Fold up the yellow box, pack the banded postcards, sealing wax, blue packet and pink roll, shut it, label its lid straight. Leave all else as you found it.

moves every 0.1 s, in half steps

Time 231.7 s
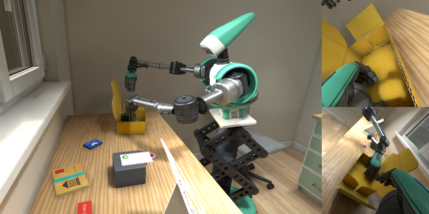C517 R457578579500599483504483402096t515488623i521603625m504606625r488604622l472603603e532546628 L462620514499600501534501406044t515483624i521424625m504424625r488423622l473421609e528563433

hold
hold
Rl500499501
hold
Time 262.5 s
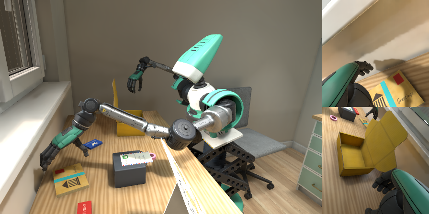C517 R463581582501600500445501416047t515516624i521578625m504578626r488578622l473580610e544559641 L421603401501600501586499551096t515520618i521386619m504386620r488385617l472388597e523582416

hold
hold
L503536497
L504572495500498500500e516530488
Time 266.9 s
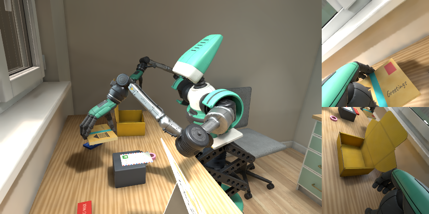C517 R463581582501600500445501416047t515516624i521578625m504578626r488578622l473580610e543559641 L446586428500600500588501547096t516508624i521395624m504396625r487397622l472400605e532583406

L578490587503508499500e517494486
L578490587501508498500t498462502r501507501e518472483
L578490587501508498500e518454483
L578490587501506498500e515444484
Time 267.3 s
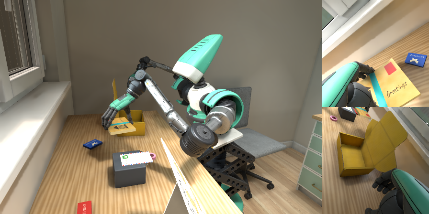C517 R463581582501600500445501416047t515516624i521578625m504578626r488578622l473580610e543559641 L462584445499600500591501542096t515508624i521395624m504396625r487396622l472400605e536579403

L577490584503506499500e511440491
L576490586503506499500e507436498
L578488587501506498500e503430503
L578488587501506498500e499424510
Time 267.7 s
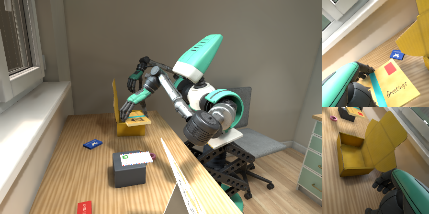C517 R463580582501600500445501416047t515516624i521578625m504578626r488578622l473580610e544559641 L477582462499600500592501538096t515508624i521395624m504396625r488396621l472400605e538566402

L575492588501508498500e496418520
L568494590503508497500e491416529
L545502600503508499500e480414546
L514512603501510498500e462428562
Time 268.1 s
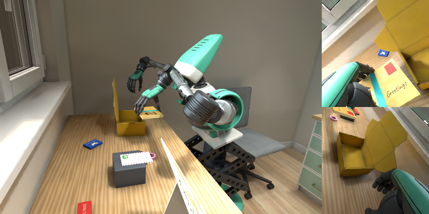C517 R463581582501600500445501416047t515516624i521578625m504578626r488578622l473580610e543559641 L490581478500600500594500534096t515508624i521395624m504396625r488396621l472400605e536549408

L474524599501510498500e443462570
L445530590501510498500e436488570
L430536583502510501500
L429536581502512501500t500463502i500525504m500507501r501508502
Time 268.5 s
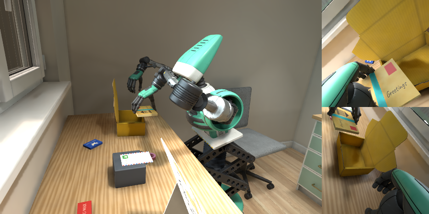C517 R463581582501600500445501416047t515516624i521578625m504578626r488578622l473580610e543559641 L482587499501600500596499527096t515508624i521395624m504396625r488396621l472400605e524545423

L427536582502512501500
L427536582502510501500
L427536582501510503500e457518577
L431532575501510503500e467512572
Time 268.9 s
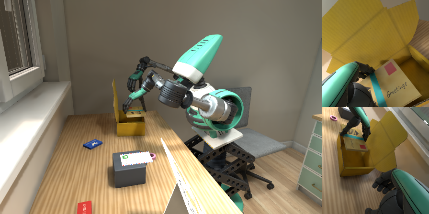C517 R463581582501600501445501416047t515516624i521578625m504578626r488578622l473580610e543559641 L469593514502600500598498520096t515509624i521396625m504396625r488397622l472400605e513548438

L456520549e481508547
L482508517e492506519
L497498501501502503500
hold
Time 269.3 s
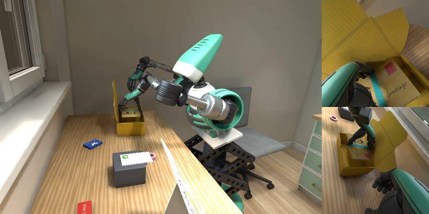C517 R463581582501600500445501416047t515516624i521578625m504578626r488578622l473580610e544559641 L461597522501600500599499517096t515509624i521396625m504396625r488397622l472400605e511549445

hold
hold
Lt501462503r500507501
L499516497
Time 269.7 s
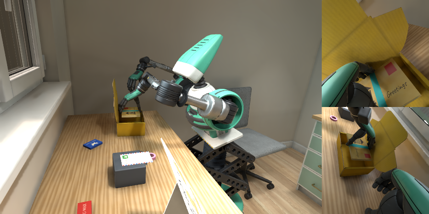C517 R463581582501600500445501416047t515516624i521578625m504578626r488578622l473580610e544559641 L461597522501600500599499516096t515509624i521396625m504396625r488397622l472400605e511549444

L494548494
L494580494
L499596497
L504590499e491534501
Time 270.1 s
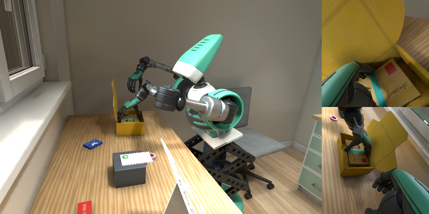C517 R463581582501600500445501416047t515516624i521578625m504578626r488578622l473580610e544559641 L460608521501600500599499516096t515509624i521396625m504396625r488397622l472400605e509556444

L504568501
L502540501
L502518501
hold
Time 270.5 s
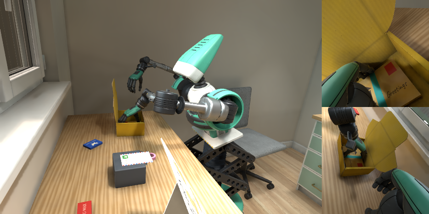C517 R463581582501600500445501416047t515516624i521578625m504578626r488578622l473580610e544559641 L460621522500600500599500516096t515509624i521396625m504396625r488397622l472400605e508560444

hold
Lt501471504i499517504m500504501r501505501
Lt500490502i500506501m500501500r500502500
Lt500501500i501500500m500499500r500499500
Li500499500m500499500r500499500l500498499
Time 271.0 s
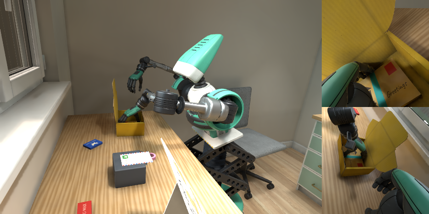C517 R463581582501600500445501416047t515516624i521578625m504578626r488578622l473580610e544559641 L460621522500600500599500516096t515511623i521395624m504395624r488396622l472400605e508560444

Lt500501500i500499500m500498501r500498500l500497498
Lt500501499i500499499m500497500r500497500l500497498
Lt500505497i500495497m500494498r500494498l500494496
Lt500506497i500493496m500492497r500495497l500493495
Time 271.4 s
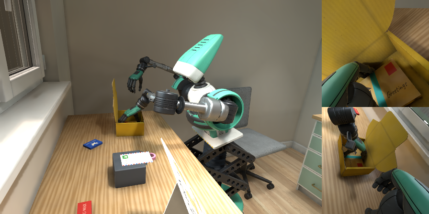C517 R463581582501600500445501416047t515516624i521578625m504578626r488578622l473580610e544559641 L460621522500600500599500516096t515513622i521394624m504394625r488393622l472397603e508560444

Lt500504498i500492495m500493497r500496498
Lt500505498i500494496r500498499l500498499
Lt501506496i500497498m500493497
Lt501508495i500499499
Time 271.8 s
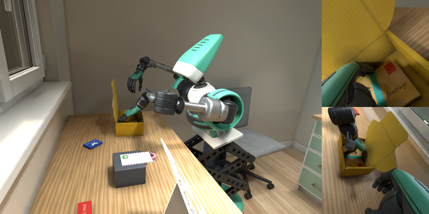C517 R463581582501600500445501416047t515516624i521578625m504578626r488578622l473580610e544559641 L461621522501600500599499516096t514514622i521390622m504391623r488388619l471390599e508560444

Lt501510494m500493498
Lt502511494
Lt500506498m500497500
Lt500505499i500497498m499498500
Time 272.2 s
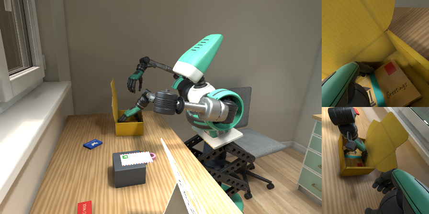C517 R463581582501600500445501416047t515516624i521578625m504578626r488578622l473580610e544559641 L460621522500600500599500516096t515515620i521393623m505391623r488388619l472391599e508560444

hold
hold
Lt500504499
Lt500503499
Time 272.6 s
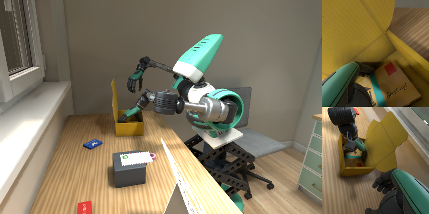C517 R463581582501600500445501416047t515516624i521578625m504578626r488578622l473580610e544559641 L460621522500600500599500516096t515515621i521393624m504391623r488388619l472391599e508560444

hold
Lt501500500i500498499m500499500
Lt501496501i500500499
Lt501498501i500504502m501500500r500509502l500507505
Lt500504499i500495497m500498499r500500499l500501500
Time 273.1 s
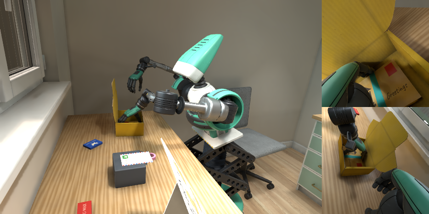C517 R463581582501600500445501416047t515516624i521578625m504578626r488578622l473580610e544559641 L461621522500600500599500516096t515513621i521395624m504391623r488391620l472393600e508560444

Li500491495m500497499r500498499l500498499
Lt500504499i500492496r500495499
L500496500t500504499i500498499
L500480500t500505498m500496499
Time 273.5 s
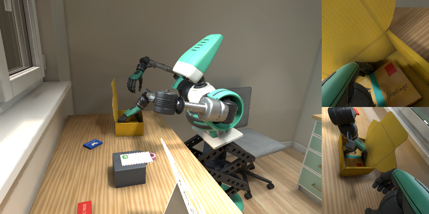C517 R463581582501600500445501416047t515516624i521578625m504578626r488578622l473580610e544559641 L461621522501600500599499516096t515515621i521388621m504391623r488388619l471391599e508560444

L498456499i500502501
L498430499t500505498m499495499
L498416499t500505498e509464499
L504410499e513454500
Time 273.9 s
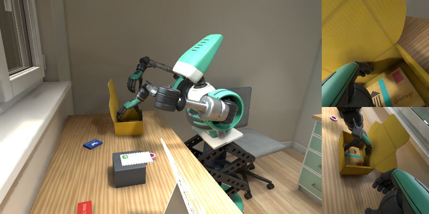C517 R463581582501600500445501416047t515516624i521578625m504578626r488578622l473580610e544559641 L460607522500600500599500516096t515517620i521389621m503388623r488388619l471391599e509555444

L508416500
L508444502
L504478501t500499501m501501500
Lt500498501m501503500
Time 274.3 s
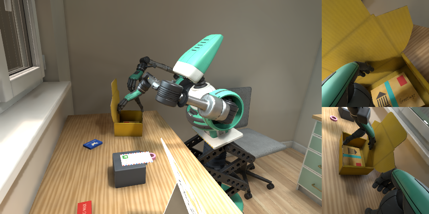C517 R463581582501600500445501416047t515516624i521578625m504578626r488578622l473580610e544559641 L461597522500600500599500516096t515520619i521389621m504386622r488388619l471391599e511550444

Lt500497501
hold
hold
L503460490t500495503i500505503m500505503r500506503l501507505
L508428473500498500500t500490504i500510504m500510503r500512503l501512507
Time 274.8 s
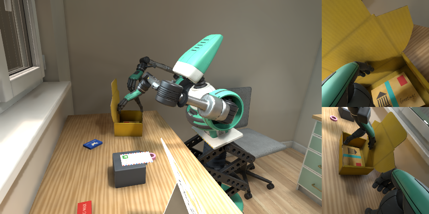C517 R463581582501600500445501416047t515516624i521578625m504578626r488578622l473580610e544559641 L461597522501600500599499516096t515517620i521389621m504389622r488388619l471391599e512549443

L511438438t500489503i500513503m500511502r500512502
L514478406500496500500t500489502i500511502m500510501r500511500l500506503e535498421
L511502388t500494500i500509500m500512500r500511500l500506503e543508407
L512506386501496498500t500499500i500511500m500513500r500512500l500508503e552510405
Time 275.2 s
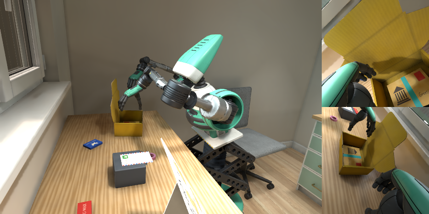C517 R463581582501600500445501416047t515516624i521578625m504578626r488578622l473580610e543559641 L464588508500600500598500518086t515504624i521404626m504402625r488404622l472403606e518547429

L514504387501496498500t500499500i500510500m500511500r500505500l500508503
L514504387498494499500t500494500i500505500m500505500r500505500l500506501
L514506387t500488500i500503500m500503500
L512506386498496499500t500495501i500502500
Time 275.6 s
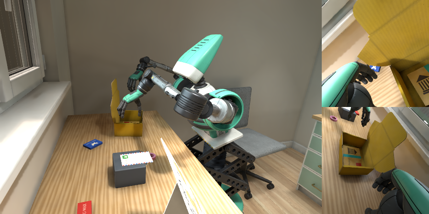C517 R463581582501600500445501416047t515516624i521578625m504578626r488578622l473580610e544559641 L466589482500600500598500521067t515497624i521415625m504414625r488414622l472413609e530552412

L512504386500496500500t500485501i500509500m500506500e577522434
L512504386500496500500t500496500i501500500m500501500e581520441
L514504387501496498500t500493499i500503500m500501500
L512506386501494498500t500503499i500496500m500498500
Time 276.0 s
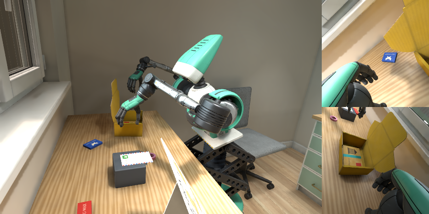C517 R463581582501600500445501416047t515516624i521578625m504578626r488578622l473580610e543559641 L468590461500600501597500524055t515488625i521419626m504418625r488415622l472413609e547557399

L508508387
L501508387498496499500
L492510389498496499500e556520480
L484512388498496499500e546512487
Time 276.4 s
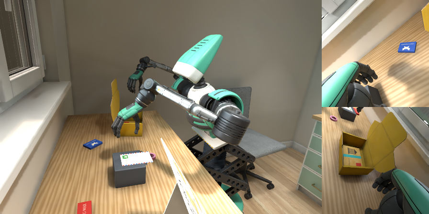C517 R463581582501600500445501416047t515516624i521578625m504578626r488578622l473580610e543559641 L469592436501600501596499527059t515490624i521416626m504416625r488415622l472413609e560562393

L477514390500496500500
L473514391499496502500
L470518392499496502500
L468516392500496500500
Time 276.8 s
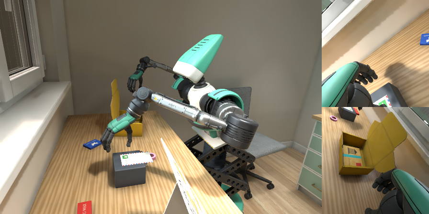C517 R463581582501600500445501416047t515516624i521578625m504578626r488578622l473580610e544559641 L464595413500600501596499529059t515490624i521416626m504416625r488415622l472413609e565565391

L468516392500496500500
L468516392497496501500
L468516392497496501500e482502503
L468514392499496502500e475498505
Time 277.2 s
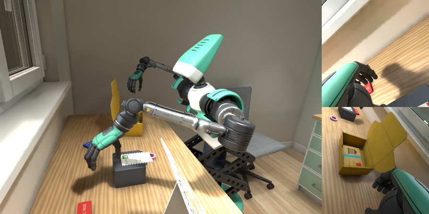C517 R463581582501600500445501416047t515516624i521578625m504578626r488578622l473580610e544559641 L457599391501600501595499532059t515490624i521416626m504416625r488415622l472413609e563567392

L468514394499496502500e469498507
L468514394497496501500
L468514394497496501500
L470512401
